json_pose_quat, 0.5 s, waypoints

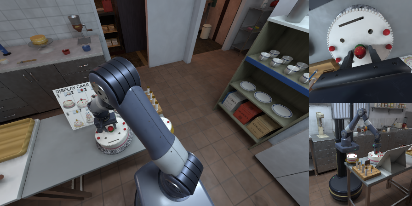R 451 245 112, 1 0 -100, 0 100 0, 48. Base. Camera 13 126 779, 60 -24 -76, -37 -93 0
{"arm": {"position": [0.451, 0.245, 0.112], "rotation": [0.003, 0.000, 1.000, 0.000], "gripper": 0.048}, "base": [0.000, 0.000, 0.000]}

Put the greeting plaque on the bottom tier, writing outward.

{"arm": {"position": [0.456, 0.234, 0.167], "rotation": [0.003, -0.067, 0.998, 0.000], "gripper": 0.029}, "base": [0.000, 0.000, -0.001]}
